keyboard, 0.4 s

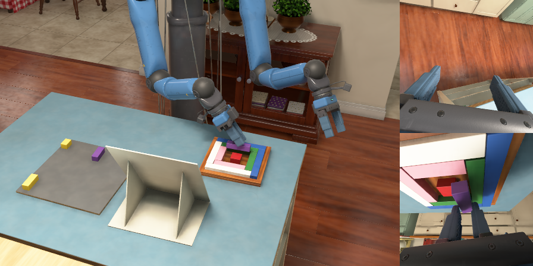R 158 959 1361, 59 76 -28, 28 13 95, 22. L 486 925 1377, 33 77 -55, -61 -27 -74, 94. Base. Camera 1031, 1 56 83, 100 -2 0

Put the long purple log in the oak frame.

R> d1 f8 x5
